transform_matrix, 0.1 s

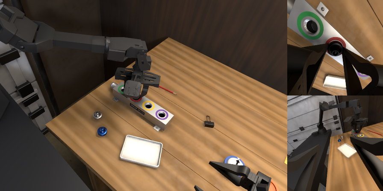R 340 -217 195, -6 99 -11, 100 6 -3, 66. L 493 126 53, -1 0 -100, 53 -85 0, 31. Camera 113 -192 610, 53 40 -74, 68 -73 9
right matrix: 0.021 0.998 -0.064 0.340 0.109 0.061 0.992 -0.217 0.994 -0.028 -0.107 0.195; gripper: 0.066
left matrix: 0.846 0.532 -0.006 0.493 0.532 -0.847 -0.002 0.126 -0.006 -0.002 -1.000 0.053; gripper: 0.031

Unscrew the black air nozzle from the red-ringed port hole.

left matrix: 0.631 0.776 -0.004 0.493 0.776 -0.631 -0.004 0.126 -0.006 -0.001 -1.000 0.054; gripper: 0.026
